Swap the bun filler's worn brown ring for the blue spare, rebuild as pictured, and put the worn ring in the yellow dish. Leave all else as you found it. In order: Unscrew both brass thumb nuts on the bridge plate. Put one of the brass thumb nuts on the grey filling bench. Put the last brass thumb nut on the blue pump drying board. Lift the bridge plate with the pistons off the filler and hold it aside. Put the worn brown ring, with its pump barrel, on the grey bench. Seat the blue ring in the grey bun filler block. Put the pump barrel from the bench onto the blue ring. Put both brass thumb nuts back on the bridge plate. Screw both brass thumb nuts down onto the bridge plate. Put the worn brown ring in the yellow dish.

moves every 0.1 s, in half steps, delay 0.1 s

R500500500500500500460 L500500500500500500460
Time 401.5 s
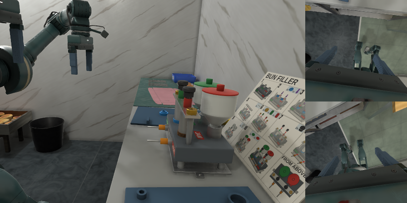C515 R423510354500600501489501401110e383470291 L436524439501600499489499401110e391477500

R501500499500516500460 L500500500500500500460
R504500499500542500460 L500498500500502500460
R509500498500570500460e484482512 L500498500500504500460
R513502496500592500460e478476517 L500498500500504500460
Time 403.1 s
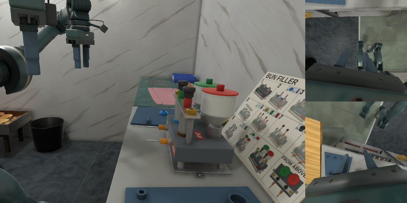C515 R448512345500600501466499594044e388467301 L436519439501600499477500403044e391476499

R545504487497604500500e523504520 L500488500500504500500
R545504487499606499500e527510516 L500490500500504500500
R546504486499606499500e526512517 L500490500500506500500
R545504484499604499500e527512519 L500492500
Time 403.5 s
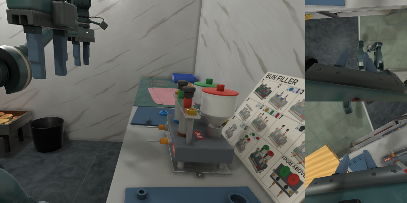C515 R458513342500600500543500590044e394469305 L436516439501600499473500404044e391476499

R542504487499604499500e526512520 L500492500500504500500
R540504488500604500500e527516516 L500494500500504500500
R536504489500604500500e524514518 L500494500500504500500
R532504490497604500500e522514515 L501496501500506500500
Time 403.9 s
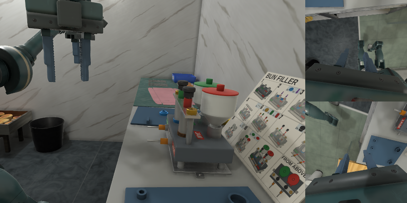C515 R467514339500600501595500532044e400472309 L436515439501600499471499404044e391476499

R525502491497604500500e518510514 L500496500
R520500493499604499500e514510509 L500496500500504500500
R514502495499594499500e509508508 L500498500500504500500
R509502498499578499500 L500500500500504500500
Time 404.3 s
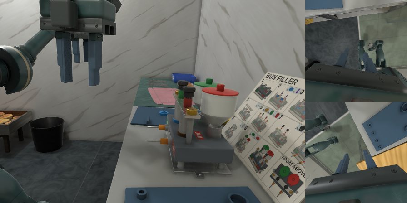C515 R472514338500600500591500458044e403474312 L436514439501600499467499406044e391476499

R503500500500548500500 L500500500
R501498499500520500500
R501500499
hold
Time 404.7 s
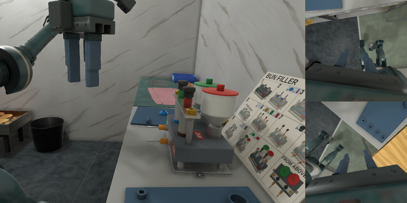C515 R472514338500600500579500439044e403474313 L436514439501600499466499406044e391476499

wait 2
L500498503500498500500
L500498508500496500500
L498498515497494500500
L497498521496490501500e481506515
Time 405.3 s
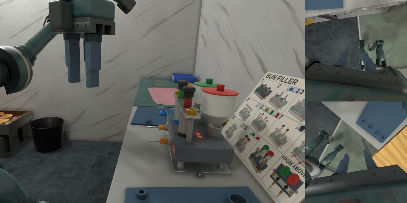C515 R472514338500600500579500439044e403474313 L436514441501600499468499405044e390477500

L496498525494486500500e476504516
L494496529494484500500e475508520
L492498534493484501500e473514524
L491500538491482502500e470520527
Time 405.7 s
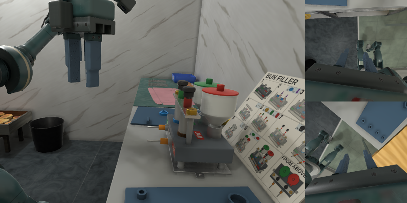C515 R472514338500600500579500439044e403474313 L435513447501600495478495402044e385479504

L489500539489480502500e466524528
L488502540487478504500e464526529
L486506542486476505500e464532532
L485510540483478505500e467538532
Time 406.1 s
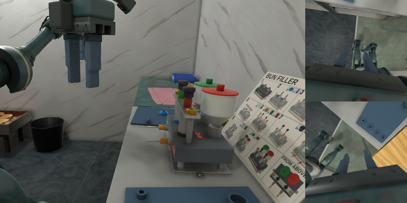C515 R472514338500600500579500439044e403474313 L433513455501599485494485401044e377485511

L482512537480478507500e467544532
L481516533478478509500e471550531
L481520527477482510500e476556530
L482524522475484511500e481562527
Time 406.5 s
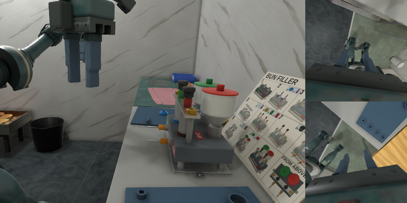C515 R472514338500600500579500439044e403474313 L429516464499595469512470405044e371496518

L485526513477486513500e487564525
L487528504475490514500e497566521
L486530494474494516500e509570516
L488530484475498517500e516572512
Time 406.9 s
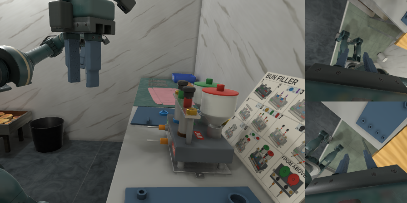C515 R472514338500600500579500439044e403474313 L426522466493587451524454415044e370511523

L490528474476504519500e528570507
L492524464478508517500e538564501
Re500500500 L493520456478512517500e544562495
L494512452481516515500e554552492
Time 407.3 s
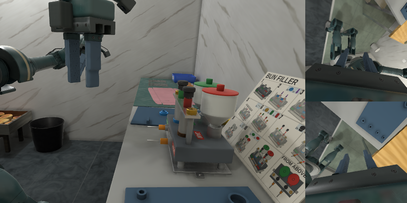C515 R472514338500600500579500439044e403474313 L424528460480575437529443423044e378526523

L499500448484522509500e568542482
L500492446486526502500e571530477
L504486445486530496500e572518473
L510482440488530495500e575508467
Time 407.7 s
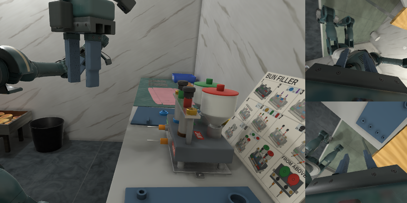C515 R472514338500600500579500439044e403474313 L423528448464565433519435426044e393534519

L522484432488528495500e580498461
L534492424489528494500e580490455
L541500417492524494500e581478449
Re499502501 L542504414496520496500e574468445
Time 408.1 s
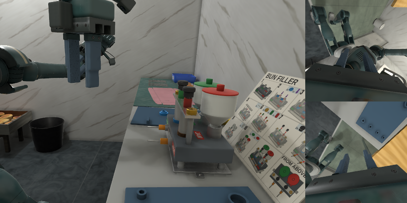C515 R473514338500600500579500439044e403474313 L429525432452561437500428430044e411531508

L537508416500518494500e568464441
Re500494497 L534510416505518490500e560450438
L530516420509514489500e552444438
R500500500 L530518425512512487500e542440439
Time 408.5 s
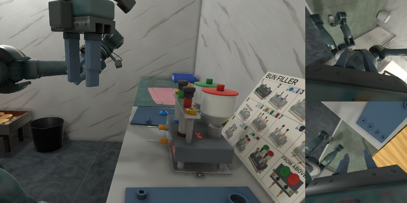C515 R472514338500600500579500439044e403474313 L437527414447565446486430430044e424521494

L529522434515510484500e533436438
L529522442518508481500e523436442
L531522451520508480500e516432440
L532522461520506480500e507430442
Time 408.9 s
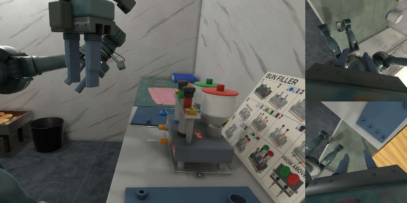C515 R472514338500600500579500439044e403474313 L443532399452577459472442423044e430507480

L534518469520504477500e502434445
L537514478521502476500e496438447
L540512485521502476500e492440449
L541508492521502476500e487446453
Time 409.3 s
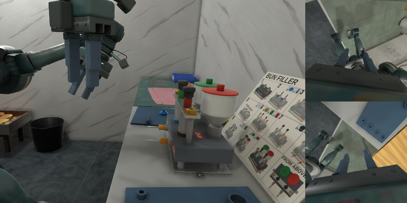C515 R472514338500600500579500439044e403474313 L451535393465590473461460417044e430493468

L541502498518500476500e483448457
L540496502517500477500e481454461
L538492506515500478500e481458464
L535490506515498478500e482464468
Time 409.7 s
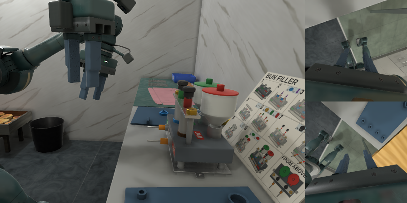C515 R472514338500600500579500439044e403474313 L460536392482597487456480413044e426482459

L531488507514498482500e483470472
L528488510512500484500e483474475
L524490508509500486500e485478481
L519490507508498491500e488484484
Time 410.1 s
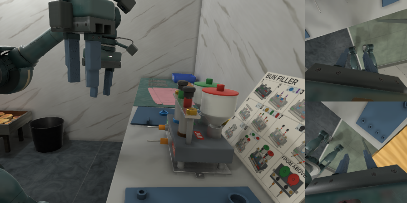C515 R472514338500600500579500439044e403474313 L466533394495600496454495411044e422477454

L514490506506498492500e492488488
L507494505e495492494
hold
hold
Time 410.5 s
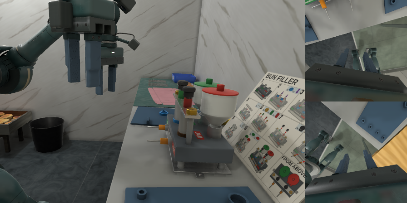C515 R472514338500600500579500439044e403474313 L469532395500600500455500411044e421475452

L501498499
L504492499501498499500
L511482498501496499500e506508495
L521464497500490500500e511514488
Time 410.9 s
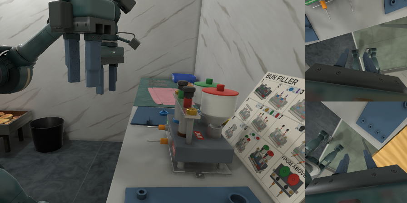C515 R472514338500600500579500439044e403474313 L470530395500600500456500410044e421475451

L529450496500486500500
L533442495501484499500
L532442493501484499500
L524458497500488500500
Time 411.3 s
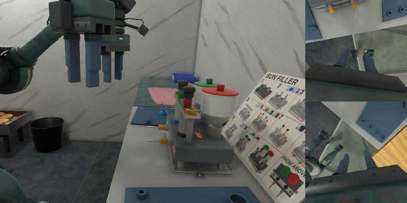C515 R472514338500600500579500439044e403474313 L476519394500600501466501406044e423477443

L516476499500494500500
L507488499
hold
hold
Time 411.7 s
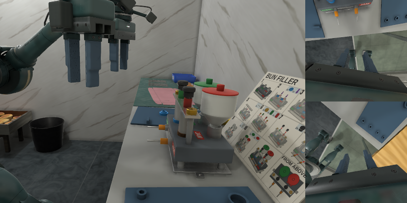C515 R472514338500600500579500439044e403474313 L479514394500600501470501405044e423478440

hold
B503501501
B512504504
B524508508
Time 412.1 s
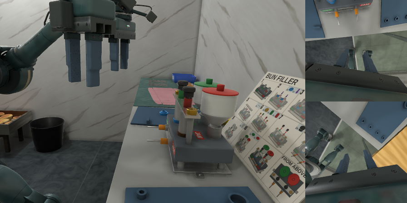C515 R474514338500600500580500439044e406474313 L480514395501600501470501405044e425478440

B536512512
B546515515
B554518518
B557519519
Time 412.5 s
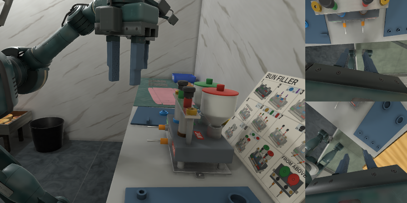C515 R497514349500600500582500443044e429474320 L500514405500600501474501403044e442478448

B558519519
B556519519
B551517517
B544515515
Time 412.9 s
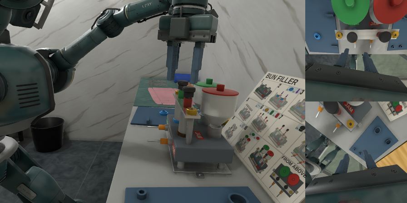C515 R525514363500600500585500448044e458474331 L525514420500600501480500402044e464478460

B534512512
B522508508
B510503503
hold
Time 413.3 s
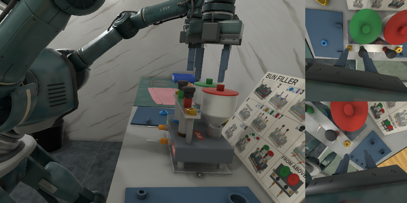C515 R537514371500600500587500450044e471474337 L535514427500600500482500402044e474478465

hold
hold
hold
hold
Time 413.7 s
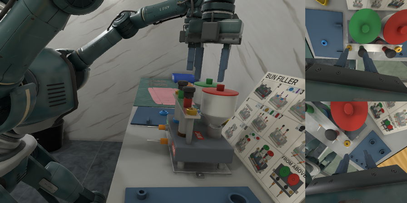C515 R536514370500600500587500450044e470474336 L535514427500600501482501402044e473478465

hold
R495506507500498500497 L495506507500502500496
R491512514 L491514514500506500500
R482524524500496500500 L482524524500510500500
R474536531500494500500 L473536532499514501500
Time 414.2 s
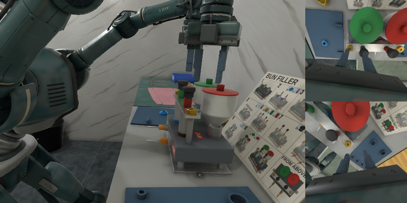C515 R534516372500600500587500451041e470474336 L533516429500600501479501402040e472477471

R476548530500494500500 L474550531499514501500
R483552523500496500500 L482556524499510501500
R491542511 L491544511
R496528504500498500500 L496526504500502500500
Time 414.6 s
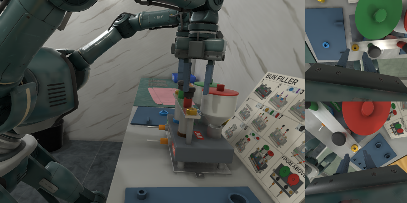C515 R530526378500600500589500454041e469474334 L529527435500600500471500404040e471478482

L499512501
R500502500
hold
hold
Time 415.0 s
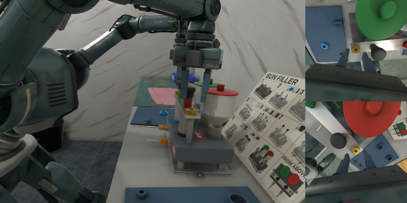C515 R530529378500600500589500455041e470474333 L528529435500600500471500404040e471478482

R500500500
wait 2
R500506500 L500506500
R499518499 L499518501
R497528497500500500492 L497528503500500500493
R499530499 L499530501
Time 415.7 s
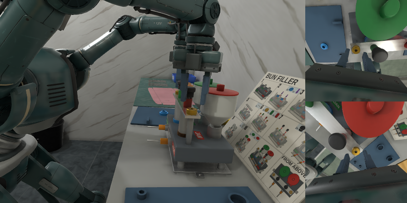C515 R529532378500600500589500455036e470475332 L528533435500600500471500404035e472479483

R500526500 L500524500
R500516500 L500516500
R500508500501480501481 L499508501500478500481
R500502500501442501500 L500502500499442499500
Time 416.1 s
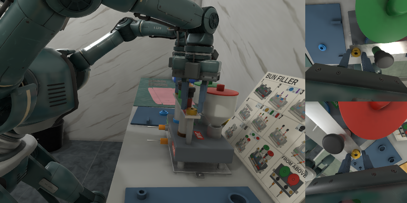C515 R530536378500600500592500460027e471476331 L528536435500600500477500403027e472480484

R500500500500416500500 L500500500500418497500
R500500500500408500500 L500500500501410499500
R500500500501410501500 L501500501501408499500
R499500499501408501500 L501500501501408499500
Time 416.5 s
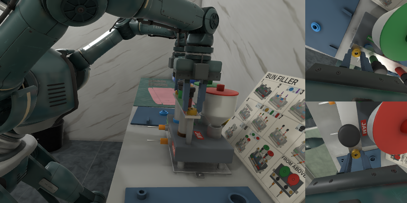C515 R530536378500600500597500524026e473480328 L528536435500600499541499409026e471478483

R497500500501408501500 L500500503501408499500
R497500500501410501500 L500500503503408497500
R497500500501408501500 L500500503503408497500
R497500500501408501500 L498500504503408497500
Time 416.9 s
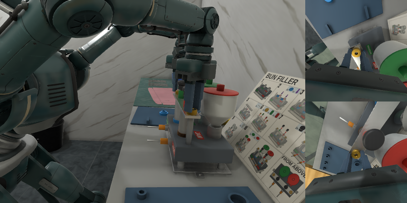C515 R530536378500600500558500581026e475484326 L528536434500600499590500456026e469475480

R499500499501410501500 L498500504501410499500
R499500499500408500500 L499500501501410499500
R499500499500408500500 L499500501503408497500
R499500499500408500500 L497500503504408499500
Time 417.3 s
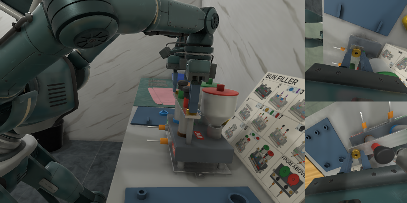C515 R530536378501600500493500600026e477488324 L529536434500600499597500524026e467472476

R499500499500410503500 L497498500503410500500
R497500497500410503500 L497498500501410499500
R499500499500410500500 L497498500501410499500
R499498499501410501500 L496498498501410499500
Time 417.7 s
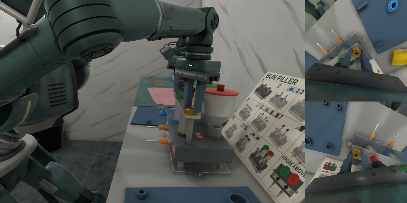C515 R530536378501600500431501572026e479492323 L529536435499600498560502580026e465470473

R500498497501410501500 L496498498501410499500
R500498497501408501500 L497500497504408499500
R500498497501408501500 L497500497504408499500
R500498497500408500500 L497500497503408500500
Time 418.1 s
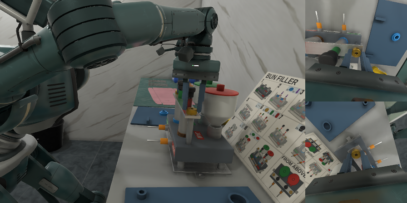C515 R529536378501600500401501511026e480496322 L529536435500600498495502600026e464468469

R500498497499408501500 L499500496501408499500
R500498497499410501500 L499500496501410499500
R501498499501408501500 L499500496501410499500
R501500499501408501500 L499500496501408499500
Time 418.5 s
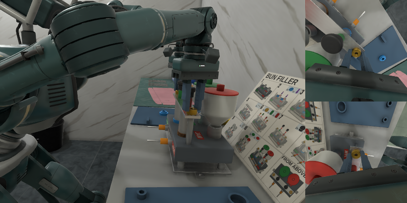C515 R529536378501600501417501444026e481499322 L529536435501600498432502573026e463468470

R501500499500410500500 L500500494501410499500
R503500497500408500500 L500500494500410497500
R501500499500408500500 L502500496500410497500
R501500499500408500500 L502500496500408497500
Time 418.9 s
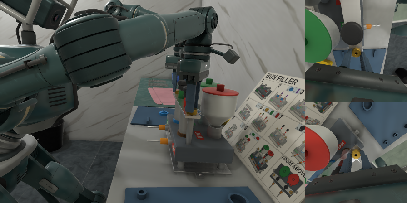C515 R529536378500600501472501404026e483502321 L529536435502600500401502513026e463467469

R503500500500408500500 L503500497500408497500
R503500500500422500500 L503500497500424497500
R503500500500458500500 L504500496500460497500
L504500496500488497500
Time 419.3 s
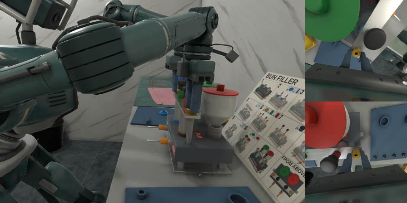C515 R529536378500600501524501403026e483503322 L528536435501600500408501462026e463468469

hold
hold
R501500499500500500500 L501500499500500500500
hold
hold
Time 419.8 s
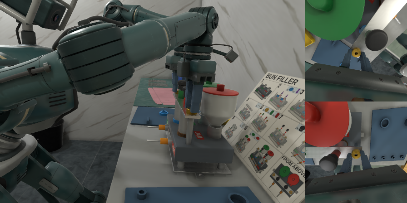C515 R529536378500600501525501403026e483503322 L528536435500600501408501460026e463468469

hold
R500500500500500500500 L500500500500500500500
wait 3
R500500500500552500510e492478500 L502502496499552499510e519524545
R500500500500600500506 L503502495499602499506e541554584
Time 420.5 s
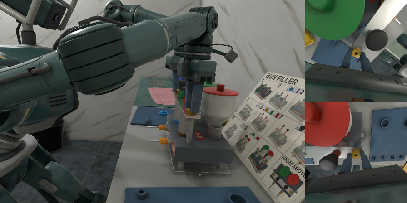C515 R529536378500600501511501401031e483502322 L528536435501600501404501474027e465469473

R501498501500616500500 L503500495497618500500e546570582
R500500500499614501500 L503498500499616501500
R500500500499614501500e494482503 L500498500500614503500
R500500500500614500500 L499500499500614503500
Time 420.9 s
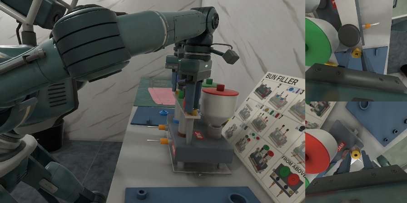C515 R529536378500600501431500428032e481498322 L529536435501600499419502558032e472480484

R499500501500612500500 L500502500500614503500
R500500500500614500500 L500502500500614503500
R500500500499614499500e491482502 L499500501500614503500
R499500499499614501500 L499500501500614503500e507514505
